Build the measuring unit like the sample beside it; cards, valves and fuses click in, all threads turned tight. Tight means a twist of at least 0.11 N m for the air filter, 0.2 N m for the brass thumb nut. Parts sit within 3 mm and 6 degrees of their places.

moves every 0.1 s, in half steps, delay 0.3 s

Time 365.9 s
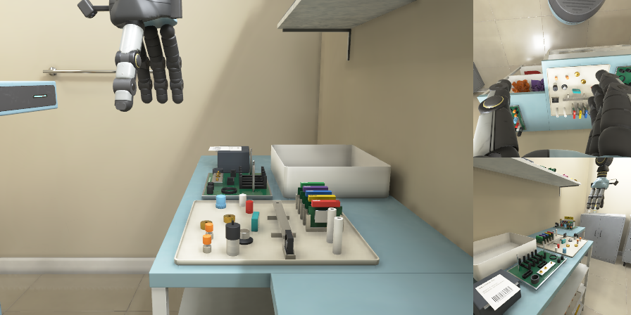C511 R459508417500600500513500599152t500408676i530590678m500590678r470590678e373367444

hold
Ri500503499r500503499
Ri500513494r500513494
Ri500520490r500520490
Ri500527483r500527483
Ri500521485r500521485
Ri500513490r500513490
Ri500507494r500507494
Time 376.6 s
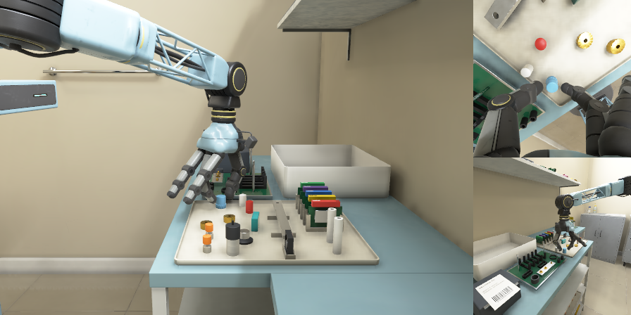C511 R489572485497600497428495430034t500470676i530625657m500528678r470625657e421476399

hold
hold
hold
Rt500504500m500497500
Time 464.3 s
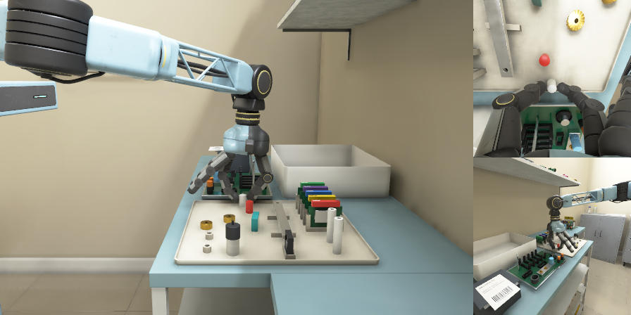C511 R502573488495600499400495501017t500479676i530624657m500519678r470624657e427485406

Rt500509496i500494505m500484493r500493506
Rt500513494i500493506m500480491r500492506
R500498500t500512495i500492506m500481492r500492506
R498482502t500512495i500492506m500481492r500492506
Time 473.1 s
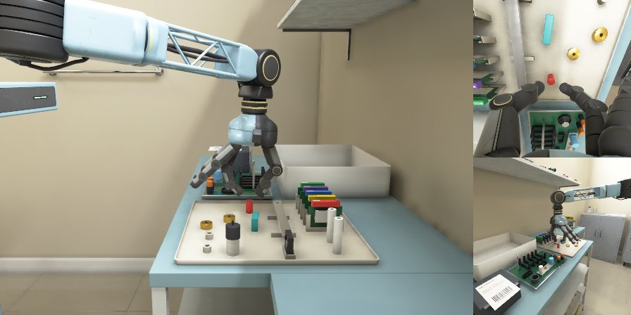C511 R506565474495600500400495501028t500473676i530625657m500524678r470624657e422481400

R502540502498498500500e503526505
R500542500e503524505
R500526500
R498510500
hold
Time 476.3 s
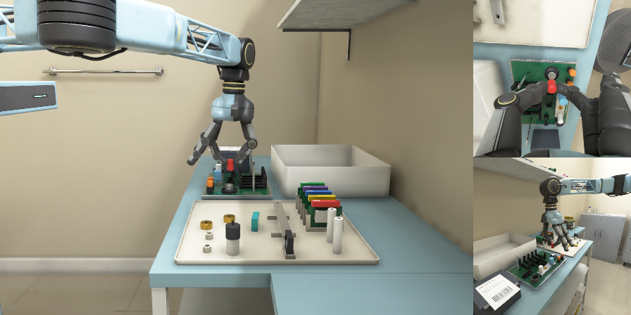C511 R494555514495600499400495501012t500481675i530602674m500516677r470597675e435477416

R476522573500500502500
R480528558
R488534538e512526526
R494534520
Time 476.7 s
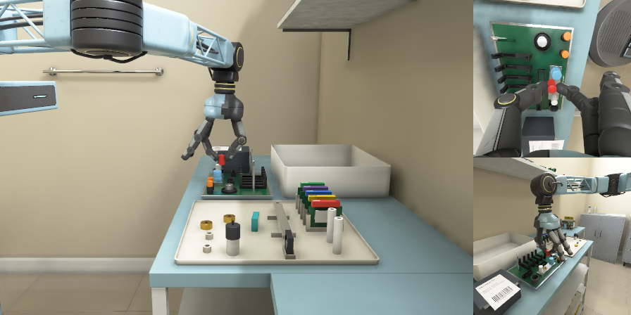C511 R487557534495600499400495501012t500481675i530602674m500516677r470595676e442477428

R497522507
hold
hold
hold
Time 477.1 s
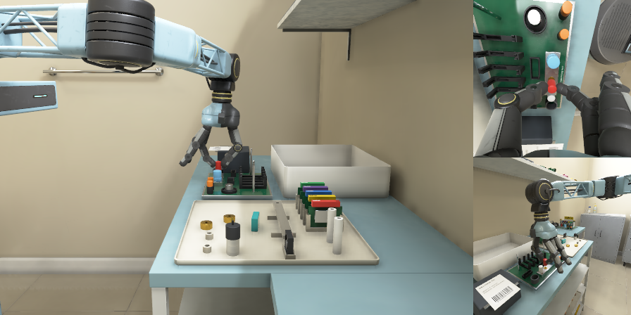C511 R485564541494600499400494501012t500481675i530602674m500516677r470595676e446481435

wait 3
R500502500
R500506498502502500500
R500508498
R500508500502500500500
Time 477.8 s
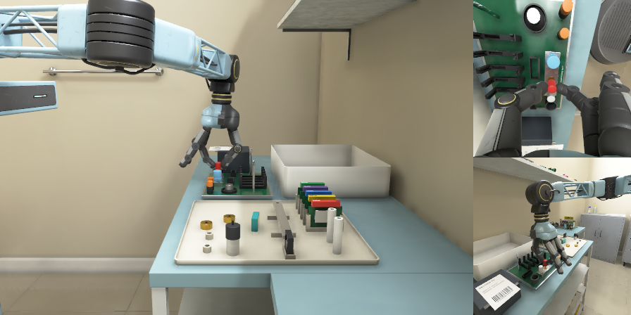C511 R485564541494600499400494501012t500481675i530602674m500516677r470595676e446482435

R500508502
R500508500
R500508498
R500508500
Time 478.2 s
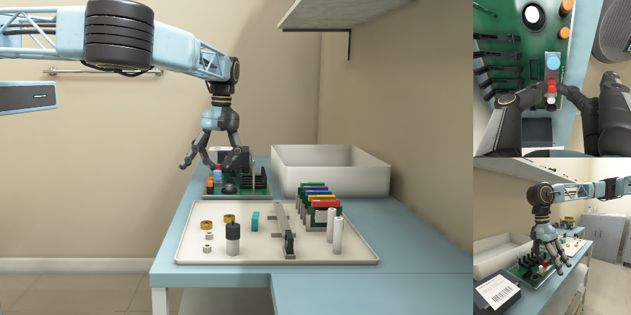C511 R485565541495600500400495501012t500481675i530602674m500516677r470595676e445483435

hold
hold
hold
R500514500t500519492i500507495m500471486r500502499
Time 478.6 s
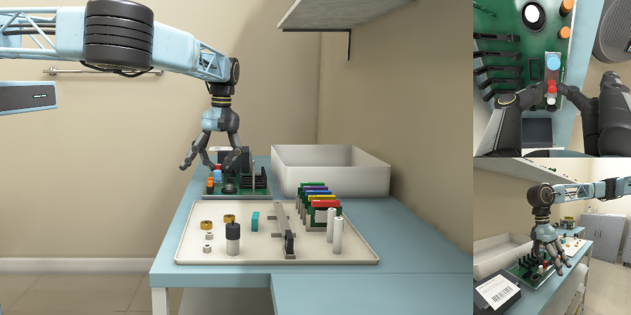C511 R485566541495600500400495501012t500481675i530602674m500516677r470595676e445483435

R500520500498500498500t500527486m500459475
R500526500t500528486i500507496m500458475r500501500
R500528500i500506496
R500526498r500499501
Ri500503498r500498501
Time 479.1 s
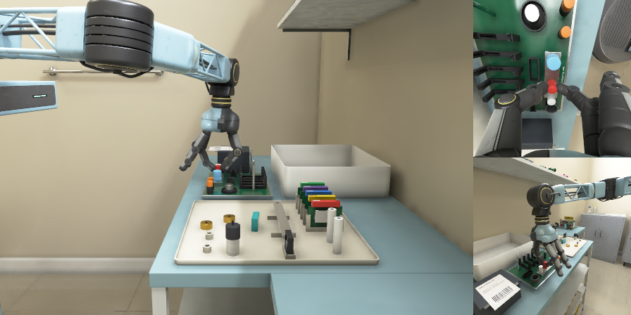C511 R485567541495600500400495501011t500482674i530602674m500516676r470596676e446483435

R500512500
R498502500e500506500
R498498500
R500494500
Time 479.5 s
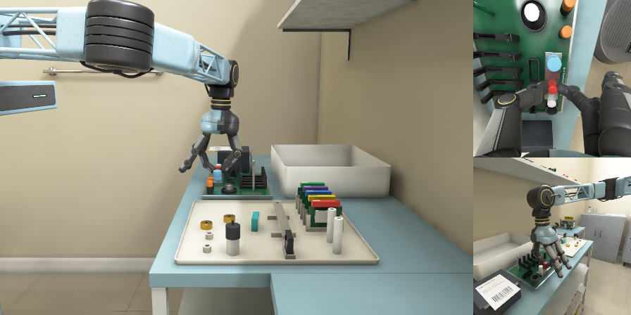C511 R485568541496600500400496501010t500483674i530604673m500516676r470595676e446484435

hold
hold
R500498500500498500500t500515494i500502499m500477490
R500500500500496500500t500499500i500501500m500499500
Rm500501500
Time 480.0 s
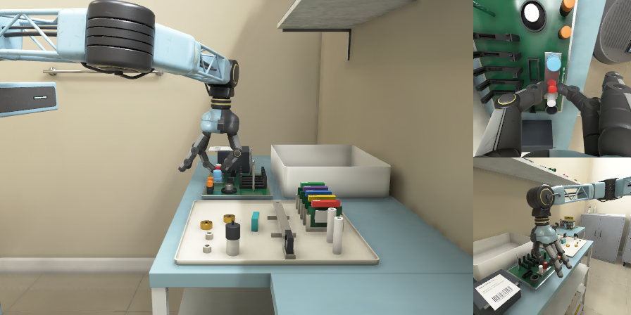C511 R485567541495600499400495501011t500482674i530605672m500516676r470595676e446484435

hold
Rt500500499
Rt500499500i500502499m500501500r500502499
R500500500500502500500t500495500i500503498m500505500r500504498
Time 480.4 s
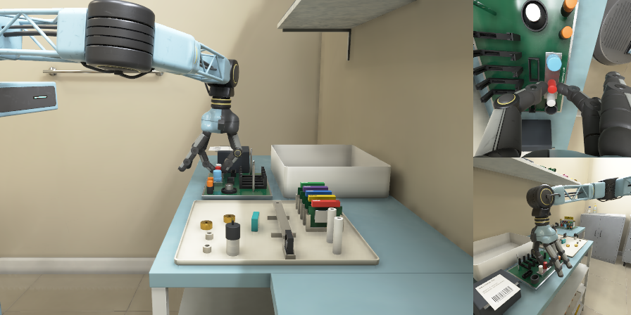C511 R485567541495600499400495500015t500480675i530605672m500518677r470595676e446484435

R500496500500504500500t500489501i500509494m500510500r500516491
R500492500t500486501i500513491m500513501r500517490
R500486500t500486501i500512491m500513501r500516490
R500476500t500487501i500510492m500512501r500514490
R500466498t500488500i500508493m500511500r500511491
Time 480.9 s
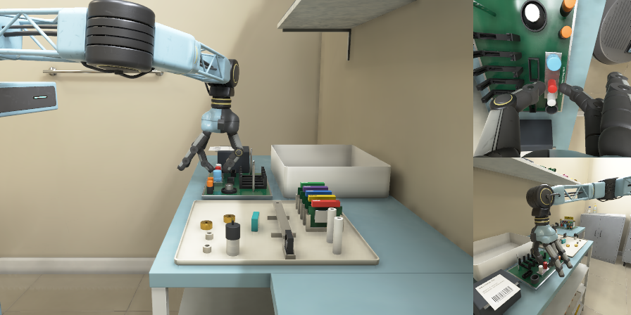C511 R485567541495600499400495501033t500471675i530613667m500527677r470608669e446483435

R503458493t500490500m500509500r500508494
R511456485m500506500e496480491
R527458467i500504497e492484481
R539464448e485484471
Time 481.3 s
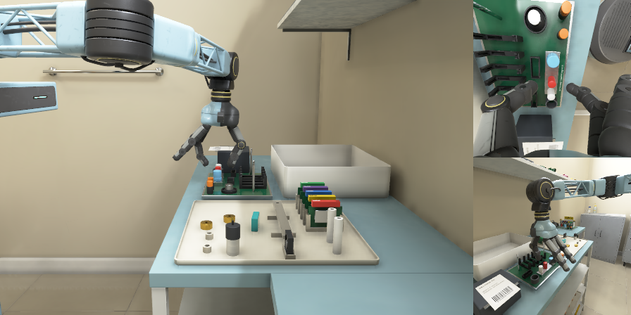C511 R485561541495600499400495501058t500458676i530622660m500540678r470621660e446481435

R552472431i500502498e482484465
R560476423e479486462
R564482420500500498500e479490464
R563484418e483490471
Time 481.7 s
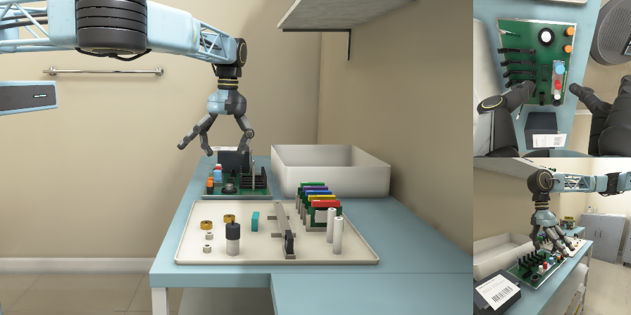C511 R492552532495600500400495501067t500454676i530624657m500544678r470624657e444476431

R563488418e484492473
R565494417e487498478
R565496417e487498480
R563498416e488498482
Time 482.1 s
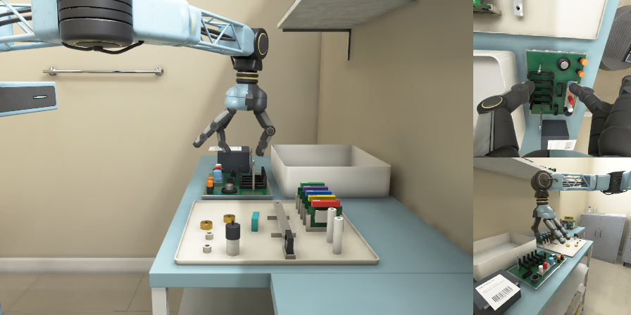C511 R505549515496600500400496501067t500454676i530625657m500544678r470624657e440474423

R563498416499500496500e491498486
R565500417e496502493
R565502417e500504498
R563506418e498504498
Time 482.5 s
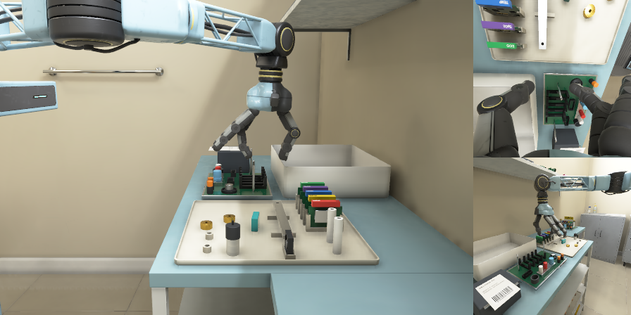C511 R521548494496600500400496501067t500454676i530625657m500544678r470624657e437474419

R558512421
R555510428
R550516439
R542518449499502496500
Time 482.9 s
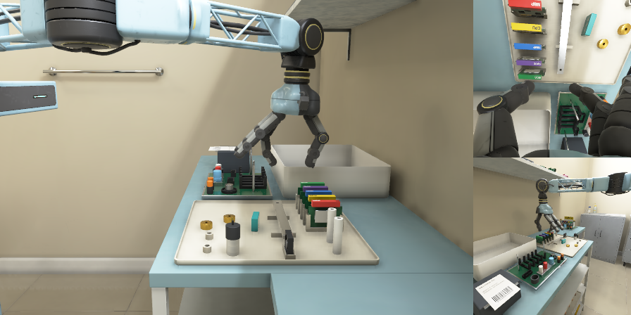C511 R533549478496600500400496501067t500454676i530625657m500544678r470624657e437475419

R530522462
R519524475
R510516490
hold
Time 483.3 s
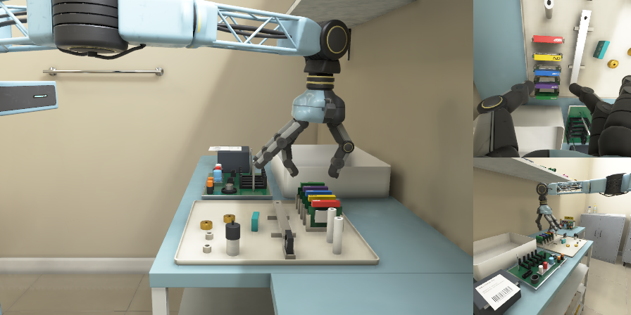C511 R543552464497600500400497502067t500454676i530625657m500544678r470624657e438477421

hold
R500500500
hold
hold
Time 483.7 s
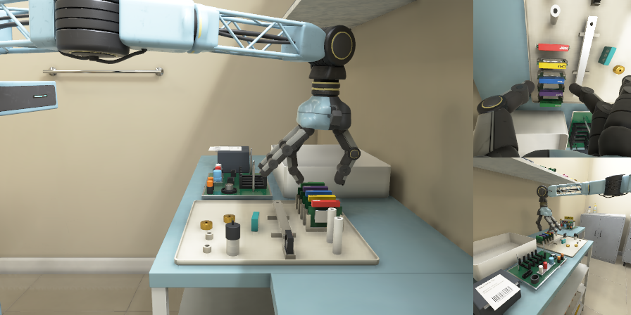C511 R544554463498600500400498502067t500454676i530625657m500544678r470624657e439478422

hold
R500520500500498500500
R500540500
R500542500
R498526502
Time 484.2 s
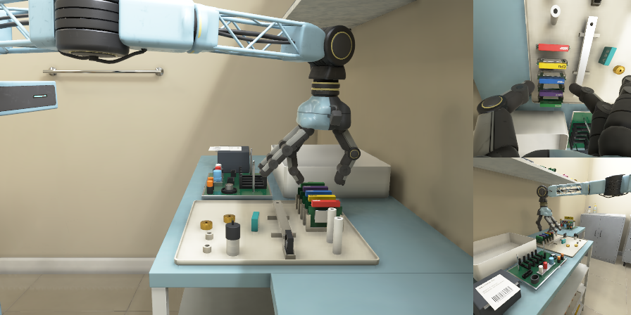C511 R545555463498600500400498502067t500454676i530625657m500544678r470624657e439479422

R498512502
hold
hold
hold
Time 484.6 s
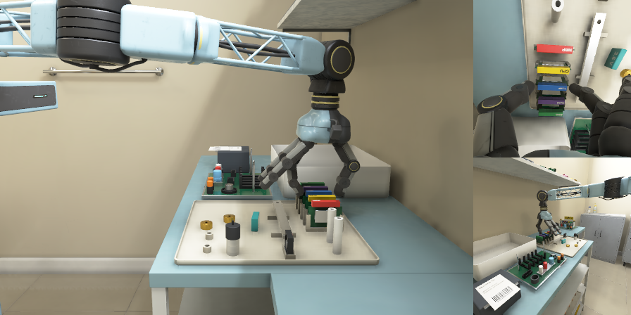C511 R545562463498600500400498501067t500454676i530625657m500544678r470624657e439482422

Rt500502500m500498500
Rt500505500m500495500
hold
Rt500505500m500495500
Rt500502499m500496499
Rt500504499i500496503m500492498r500497503
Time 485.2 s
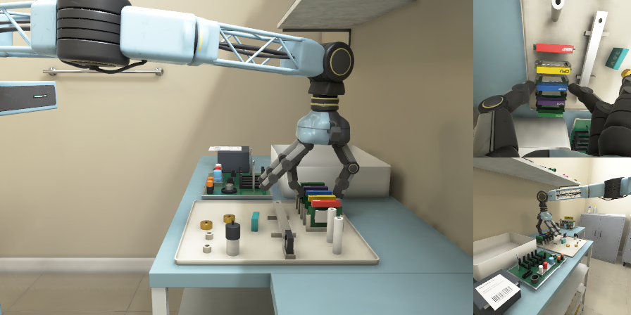C511 R545562463498600500400498501062t500456676i530625657m500541678r470624657e439482422

R500498500t500505499i500494505m500491498r500495504
R500484500i500493506
R500468500t500505500i500494505r500497503e500490498
R500460498t500506499i500495504m500493499r500495504
R500460500t500507499i500496503m500491499r500494504
R497458503t500507499i500496503m500489499r500496503
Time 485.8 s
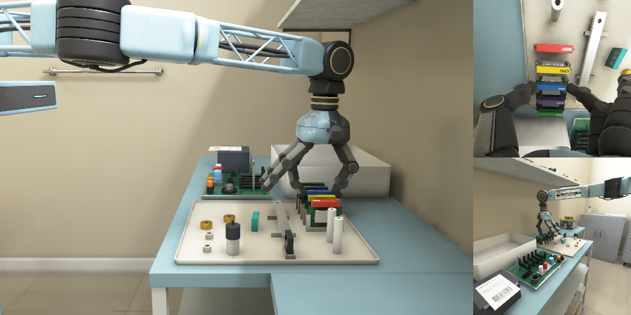C511 R545560463498600499400498501055t500459675i530618662m500537677r470619661e439480422

R492456508t500508499i500496503m500488498r500495503
R477454526t500509498i500496502m500486497r500494504
R460456548t500510498i500497502m500485496r500494504
R444460570t500511498i500496502m500484496r500495503
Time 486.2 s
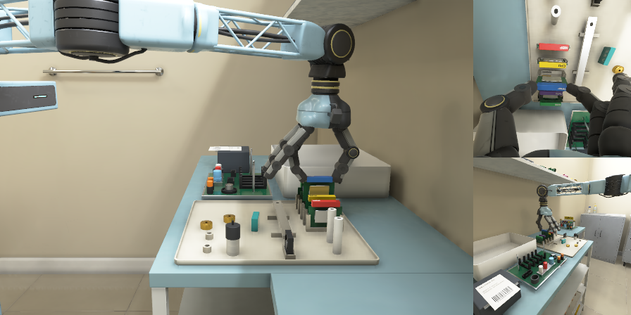C511 R544551464498600500400498501054t500460675i530613666m500537678r470614665e438476421

R437466584t500512498i500495503m500483496r500495503e494484491
R435474593t500513498i500494503m500482496r500495503e497492497
R438480596i500495503m500480495r500495503
R443484599t500514497i500495503m500479494r500496502
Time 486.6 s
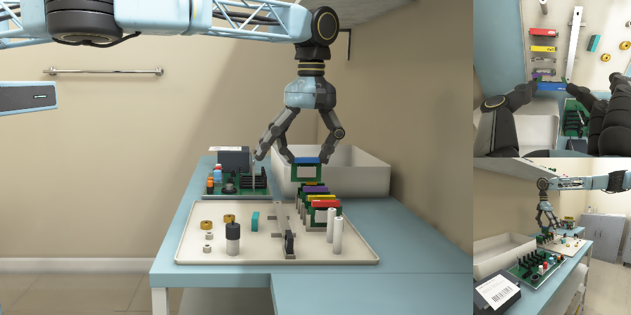C511 R535542475499600499400499501053t500460675i530608669m500536678r470607670e436471418

R447490600500500502500t500515497i500495503m500477494r500496502
R453494601t500516497i500495502m500476494r500496502e520500532
R460498602t500516496i500496502m500475493r500496502
R466502600i500497502r500496502
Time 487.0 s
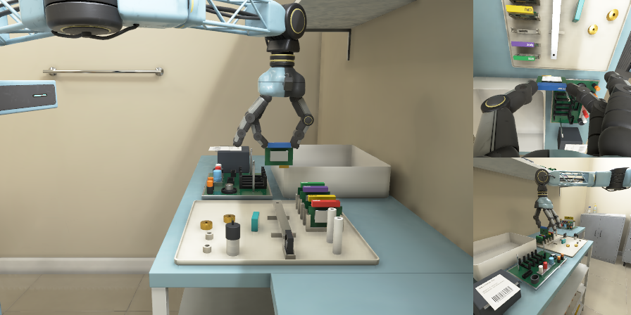C511 R523539493499600499400499501052t500461676i530603672m500536678r470602673e437468419

R472504601
R476508602i500497501r500497501e530506559
R482512601e531512565
R489520597e530514567
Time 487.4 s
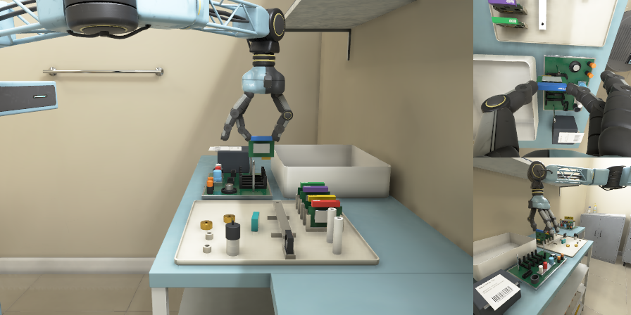C511 R514538518498600499400498501052t500461676i530597675m500537678r470597675e443467431

R494526590e527520566
R498534572
R500540555
R499544533
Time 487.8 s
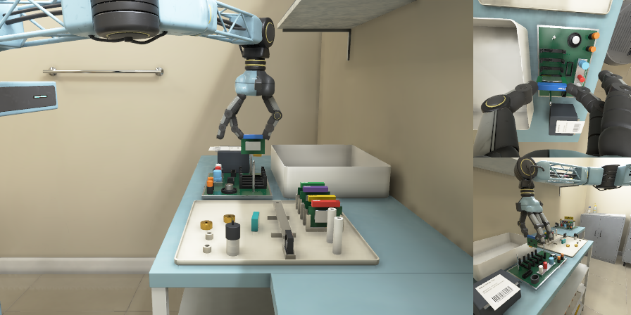C511 R511542539498600499400498501052t500461676i530594676m500537678r470595676e450470445

R500540516
R501522504
hold
hold
